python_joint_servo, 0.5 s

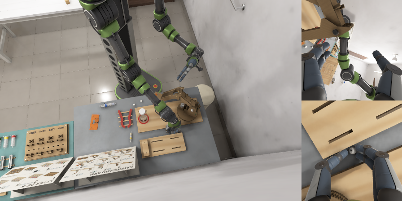R joints 10 16 56 19 -32 125, 625 -332 820, 13 -28 -95, -90 -43 0, 18, tips 0 -18 146, 12 17 146, -12 17 146. L joints -8 3 84 123 -75 94, 493 -68 1132, 0 -99 -14, 25 -14 96, 106, tips 0 62 146, 12 -61 147, -12 -61 147. Torso joints 780. Base. Camera 657 -621 2096, -22 29 -93, 81 58 -1
right.servo_j([0.172, 0.286, 0.978, 0.338, -0.552, 2.188])
right.gripper.move(0.018)
right.move_thumb(0.000, -0.018, 0.146)
right.move_index(0.012, 0.017, 0.146)
right.move_middle(-0.012, 0.017, 0.146)
left.servo_j([-0.146, 0.053, 1.472, 2.141, -1.308, 1.648])
left.gripper.move(0.106)
left.move_thumb(0.000, 0.062, 0.146)
left.move_index(0.012, -0.061, 0.147)
left.move_middle(-0.012, -0.061, 0.147)
torso.move(0.780)
base.move(0.000, 0.000, 0.000)

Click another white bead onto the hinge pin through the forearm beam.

right.servo_j([0.172, 0.288, 0.968, 0.342, -0.546, 2.184])
right.gripper.move(0.001)
right.move_thumb(0.000, -0.008, 0.146)
right.move_index(0.012, 0.010, 0.147)
right.move_middle(-0.012, 0.010, 0.147)
left.servo_j([-0.146, 0.055, 1.469, 2.141, -1.308, 1.649])
